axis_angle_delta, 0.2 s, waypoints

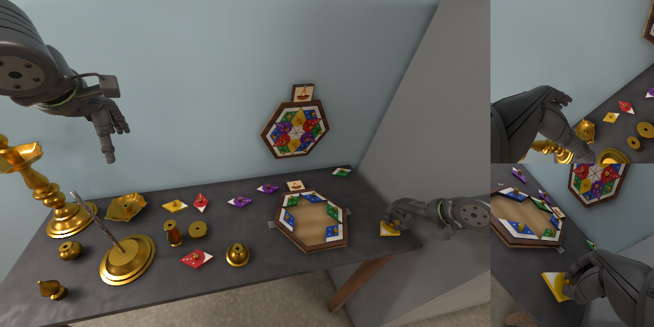R 348 -506 61, 0 -1 -100, 99 11 0, 6, tips 13 30 104, 20 50 105, 5 48 105, -8 34 52, -18 33 47. L 503 139 343, 0 0 -100, -100 1 0, 81, tips 13 10 103, 18 -89 104, 3 -90 105, -11 -90 102, -24 -88 86. Base. Camera 140 -26 554, 74 -17 -65, -23 -97 0

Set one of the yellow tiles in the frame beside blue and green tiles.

right position: 4.9 5.7 1.5; rotation: 0.00 0.00 1.00 22.0; gripper: 0.0; thumb: 0.0 0.3 -0.1; index: 0.0 -0.1 0.0; middle: 0.0 -0.1 -0.1; ring: 0.0 0.0 0.0; little: 0.0 0.0 0.1
left position: 0.0 0.0 0.0
base: 0.0 0.0 0.0
